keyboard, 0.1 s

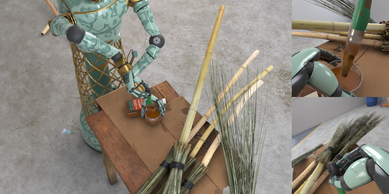R -64 1341 1174, 83 55 -14, -29 21 -93, 9, tips 13 26 105, 18 48 105, 4 49 104. L -48 1541 1208, 4 72 -69, -100 0 -6, 80, tips 13 6 104, 18 -85 105, 3 -88 105. Camera 1589, -4 76 65, 100 5 0

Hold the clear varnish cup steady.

R> x9 L> x11 thumb 0 -3 0 index 0 2 0 middle 0 2 0
